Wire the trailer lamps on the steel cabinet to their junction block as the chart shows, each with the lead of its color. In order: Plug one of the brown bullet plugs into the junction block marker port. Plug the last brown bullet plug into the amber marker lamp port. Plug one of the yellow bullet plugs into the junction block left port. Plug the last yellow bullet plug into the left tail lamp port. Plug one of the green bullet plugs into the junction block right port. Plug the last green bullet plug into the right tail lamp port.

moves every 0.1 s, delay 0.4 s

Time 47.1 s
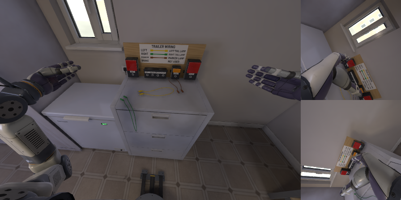C543 R589536329419488557550535579096t515488623i521606624m504606625r487607622l472604602e624600231 L423540343571495571569481430096t515512623i521394624m504394625r487393622l472396602e401619274 E506543

hold
B503500496
B510500485
B521501471
B532502457
B540503445
B547505436
B552508429
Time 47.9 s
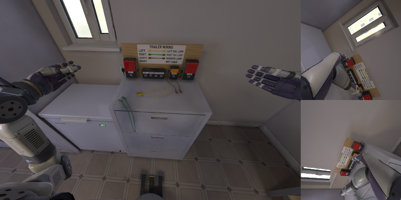C542 R589536329419487557550535579096t515488623i521606624m504606625r487607622l472604602e624600233 L423539343571494571569481430096t515512623i521394624m504394625r487393622l472396602e402619276 E506543

B553511426
B552513426
B548516430
B543517437
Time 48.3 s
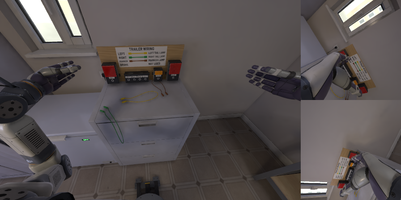C543 R589536328419488557550535579096t515488623i521606624m504606625r487607622l472604602e624600232 L423540343571495571569481430096t515512623i521394624m504394625r487393622l472396602e400619269 E506543

B536515447
B527514458
B517510471
B508505485
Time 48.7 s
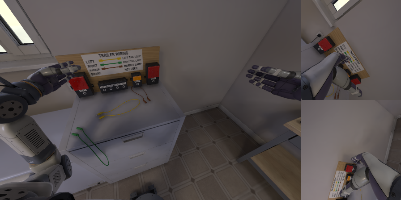C543 R589536328419488557550536579096t515488623i521606624m504606625r487607622l472604602e624600231 L423540343571495571569481430096t515512623i521394624m504394625r487393622l472396602e401619269 E506543

hold
hold
hold
hold
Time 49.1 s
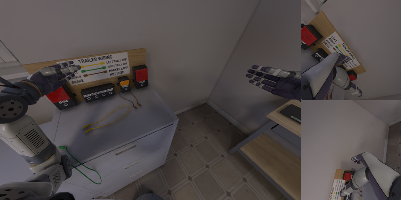C543 R589536328419488557550536579096t515488623i521606624m504606625r487607622l472604602e624600230 L423540343571495571569481430096t515512623i521394624m504394625r487393622l472396602e402619273 E506543

hold
hold
hold
hold
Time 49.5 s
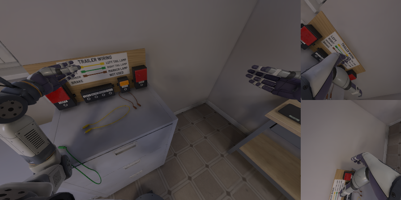C543 R589536329419487557550535579096t515488623i521606624m504606625r487607622l472604602e624600232 L423539343571495571569481430096t515512623i521394624m504394625r487393622l472396602e401619274 E506543

hold
hold
hold
Lm500503500
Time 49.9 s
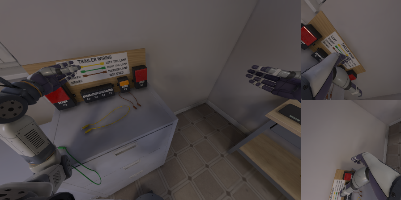C543 R589536329419488557550535579096t515488623i521606624m504606625r487607622l472604602e624600231 L423540343571495571569481430096t515512623i521394624m504394625r487393622l472396602e402619274 E506543

Li498500500m500520498r500513502l500503502
Li496500500m500547483r501546492l502524507
Li495500500m502556459r502561468l506556494
Lm502539454r502550450l507561465
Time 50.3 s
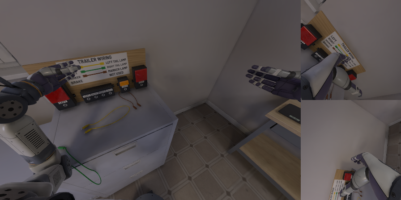C543 R589536329419488557550535579096t515488623i521606624m504606625r487607622l472604602e624600231 L423540343571495571569481430096t515512623i521394624m504394625r487393622l472396602e401619274 E506543

Li498500500m502515467r501520456l504538454
Lr501504475l501510464
Ll500500488
Lt500498501i500502501r501500496l501499495
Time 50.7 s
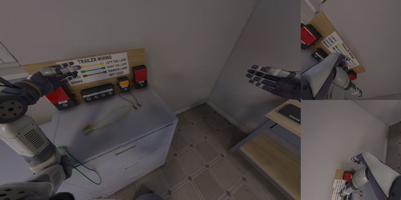C543 R589536329419487557550535579096t515488623i521606624m504606625r487607622l472604602e624600231 L423540343571495571569481430075t515512623i517395624m505450597r488449602l476439605e401619274 E506543

L501504502500501501500t500488501i500511501
L504510505499503501500r500500499
L507516509497507504500t500487501i499513498
L510520511495513508500i499513488
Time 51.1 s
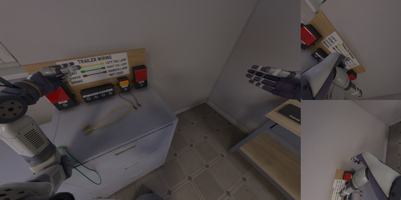C543 R589536329419488557550535579096t515488623i521606624m504606625r487607622l472604602e624600231 L423540343571495571569481430072t515512623i516395624m506456575r490460567l478462562e401619274 E506543

R499500500 L512525515494517511500t500497498i501514483
L513530518494520512500t500494493i501511486
L515533520495521513500t500490485i501510493
L516535521495521514500t500489483i501510498
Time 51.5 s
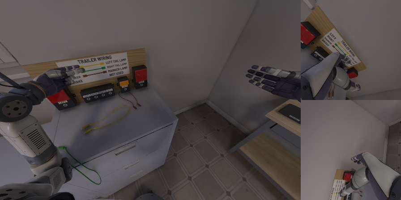C543 R589536329419487557550535579096t515488623i521606624m504606625r487607622l472604602e624600231 L425544345575500566564482426050t515498625i515410624m506456575r490460566l479461560e402621272 E506543

L517535521496520515500t500490488i501511500
L517535521497520515500t501490495i501505500
L518535522498520514500t502490498i501504500
L518535522499519514500t501494500
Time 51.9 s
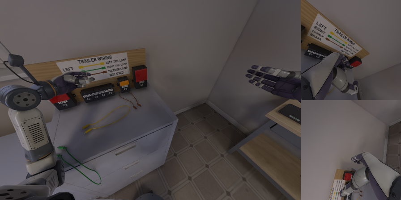C543 R589536328419488557550535579096t515488623i521606624m504606625r487607622l472604602e624600231 L433559353590521538541485410029t516486612i517428608m506456575r490460566l479461560e396618270 E506543

L517536522500518514500t500497498i501507497m500500498r500500499l500499498e502491518
L517536522501518514500t500499500i500501500m500501500r500500501l500499500e505492521
L518536522502519514500t500498500m500500501e507491523
L519536522503519514500t500497501m500500501r500500501l500500501
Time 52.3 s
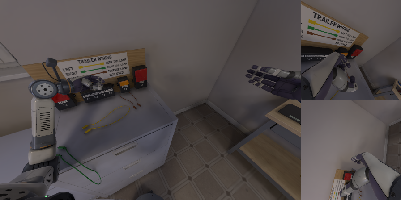C543 R589536329419487557550535579096t515488623i521606624m504606625r487607622l472604602e624600231 L439573360591538514520488403016t517476606i518434608m506456574r490460566l479461560e394615273 E506543

L518536521504518514500t500495498i500505498m500500499r500500499l500500499
L518536521505518514500t500501500i499499500m500500499r500500499l500501500
L518536520506519514500t501500500
L518536519507520515500m500500501
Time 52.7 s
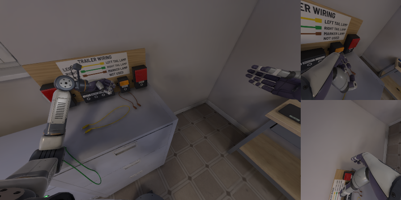C543 R589536329419487557550535579096t515488623i521606624m504606625r487607622l472604602e624600231 L447590369581558488492491401011t517473606i518436608m506457575r490460567l479460560e396610284 E506543

L517534518508520514500
L516533517509520514500
L514531515510521513500
L513529512511521513500
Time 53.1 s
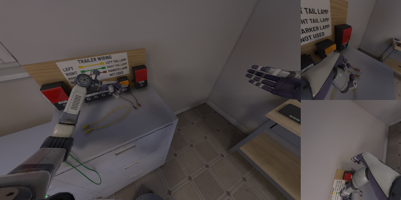C543 R589536329419488557550535579096t515488623i521606624m504606625r487607622l472604602e624600231 L454606376563573473466495406010t518471606i518435608m506457574r490460566l478461560e402605294 E506543

L510524509511518511500
L507518505510515508500
L504514503507510505500
L503511502504505503500
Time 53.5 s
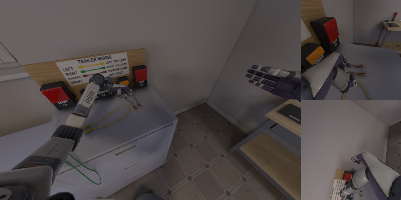C543 R589536329419488557550535579096t515488623i521606624m504606625r487607622l472604602e624600231 L459619383539587469441498420010t518471606i517435608m506457574r490460566l478461560e409601302 E506543

L502508501
L501505500
hold
hold
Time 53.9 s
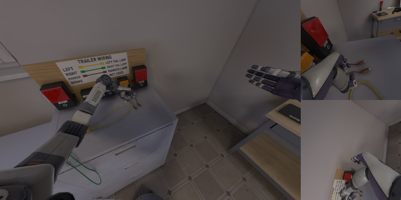C543 R589536329419488557550535579096t515488623i521606624m504606625r487607622l472604602e624600231 L460625384527592473429500429010t518471606i517435608m506457574r490460566l478461560e412600305 E506543

hold
L506505493502499498500
L513509487504498496500
L516512482505498494500
L515510483506498494500
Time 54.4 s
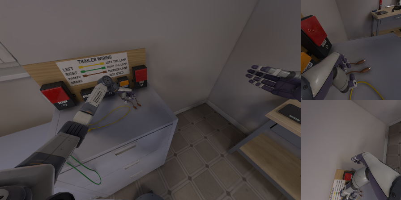C543 R589536328419488557550535579096t515488623i521606624m504606625r487607622l472604602e624600231 L461627384526593473429500430010t518471606i517435608m506457574r490460566l478461560e413600304 E506543

L510514486506498494500
L505516490506498494500
L500514493504499496500
L498510495
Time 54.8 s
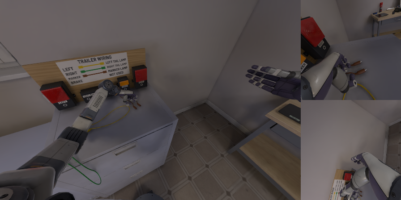C543 R589536328419488557550535579096t515488623i521606624m504606625r487607622l472604602e624600231 L466631379532592479431508428010t518471606i517435608m506457574r490460566l478461560e411608296 E506543

L497509496496500503500
L498509497491500507500
L499510498490500509500t499503502
L499511498492500507500t499504502
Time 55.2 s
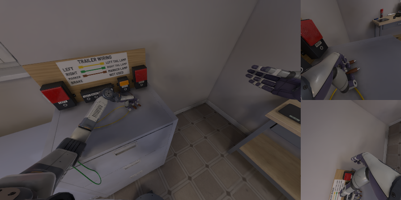C543 R589536329419488557550535579096t515488623i521606624m504606625r487607622l472604602e624600231 L468635376538591487433518428009t518470606i517435608m506457574r490460566l478461560e410613290 E506543

L499510498495500504500t498504503
Lt498505503
hold
Lt498506503i500501501
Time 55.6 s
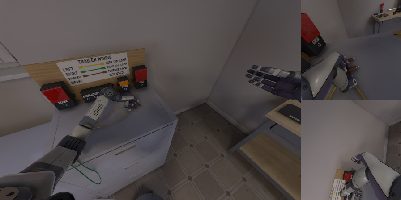C543 R589536329419487557550535579096t515488623i521606624m504606625r487607622l472604602e624600231 L467636375530593478432504427007t519468605i518435608m506457574r490460566l478461560e410610295 E506543

Lt498505503i500500501
L498508497t499500501i500502500m500500499l501499499
L498505497t500496499i501505498m500500497r500500497l501500497
L498504498t500494498i501507497
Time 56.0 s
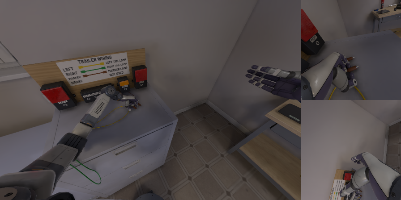C543 R589536329419487557550535579096t515488623i521606624m504606625r487607622l472604602e624600232 L467636375528593476432502427007t518468605i518435607m506457574r490460566l478461560e411610295 E506543

Lt500495499i501507498m500500497r500500497l501500497
Lt500495499m500500497r500500497l501500497
Lt500495499i501505499m500500497
Lt500495499m500500497r500500497l500500498
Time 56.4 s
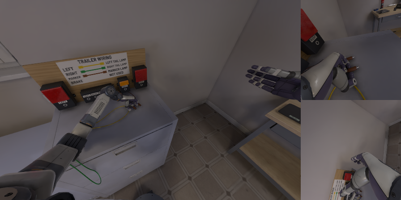C543 R589536329419487557550535579096t515488623i521606624m504606625r487607622l472604602e624600231 L466637375528593475432501427002t518465604i518439605m506457572r490460563l479461557e410610295 E506543

Lt500494498i501506498m500500497r500500497l500500498
Lm500500497l500500498
Lm500500497r500499498l500499498
Lt500493498i501506498
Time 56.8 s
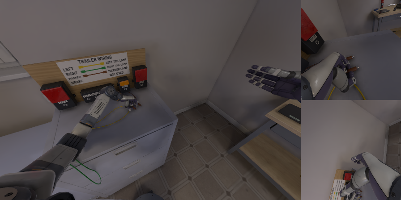C543 R589536329419487557550535579096t515488623i521606624m504606625r487607622l472604602e624600232 L466637375528593475432501427000t519464604i519441606m506457569r490460561l479461555e410610295 E506543

Lm500499498r499499498
hold
Lr499499499l500499499
hold
hold
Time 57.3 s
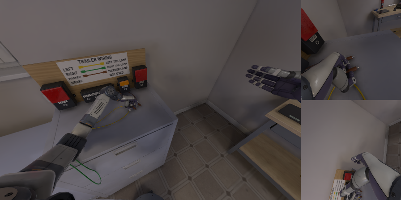C543 R589536329419487557550535579096t515488623i521606624m504606625r487607622l472604602e624600232 L466636375528593475432501427000t519464605i519441606m506457564r490459557l479460552e410610295 E506543

L499496500m500499499r500498499l500499500
L498489500499499501500
L496485501499491501500t500494498i501506498
L494485501498482501500t500497499i501504499
L491486500498473501500t500498499i500503499
L489486500497469502500m500500501r500500501
L487488500497466501500t500496498i500504498
